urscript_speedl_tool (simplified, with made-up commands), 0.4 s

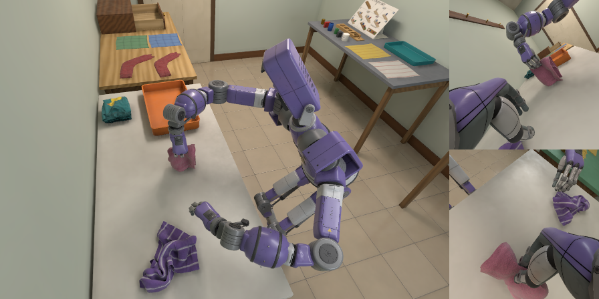R -152 896 863, -13 89 45, 25 47 -85, 3, tips 15 29 126, 21 47 125, 8 47 125, -13 47 122. L -43 928 552, -30 89 35, 58 46 -67, 30, tips 15 -24 125, 21 -69 125, 4 -70 125, -12 -69 122. Base. Camera 1034, 4 71 70, 100 -5 0

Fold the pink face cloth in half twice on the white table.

right: speedl(in_tool([0.000, 0.084, -0.009, 0.01, 0.00, 0.00]), a=5)
right: rq_move(255)
right: set_thumb([0.000, 0.000, 0.000])
right: set_index([0.000, 0.000, 0.000])
right: set_middle([0.000, 0.000, 0.000])
right: set_ring([0.000, 0.000, 0.000])
left: speedl(in_tool([0.000, 0.000, 0.000, 0.00, 0.00, 0.00]), a=5)
left: rq_move(175)
left: set_thumb([0.000, 0.000, 0.000])
left: set_index([0.000, 0.000, 0.000])
left: set_middle([0.000, 0.000, 0.000])
left: set_ring([0.000, 0.000, 0.000])
set_base([0.000, 0.000, 0.000])
